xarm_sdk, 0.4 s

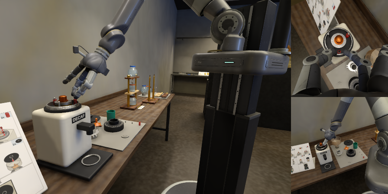R 619 -258 272, 57 2 -82, 7 -100 3, 21, tips 0 -23 176, 30 124 158, 0 21 178, -30 124 158. Base. Camera 712 381 388, -54 -81 -21, -84 55 3
arm.set_servo_cartesian([619.1, -258.4, 272.1, 178.0, -34.7, 5.0])
arm.set_gripper_position(115)
arm.move_thumb(0.0, -22.9, 175.7)
arm.move_index(30.3, 123.7, 158.0)
arm.move_middle(0.0, 21.1, 178.4)
arm.move_ring(-30.3, 123.5, 158.1)
base.move(0.0, 0.0, 0.0)

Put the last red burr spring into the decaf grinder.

arm.set_servo_cartesian([586.2, -270.6, 284.5, 186.8, -29.5, -12.3])
arm.set_gripper_position(116)
arm.move_thumb(0.0, -22.4, 175.7)
arm.move_index(30.3, 124.6, 157.0)
arm.move_middle(0.0, 20.5, 178.3)
arm.move_ring(-30.3, 124.4, 157.0)
base.move(0.1, 0.0, 0.0)
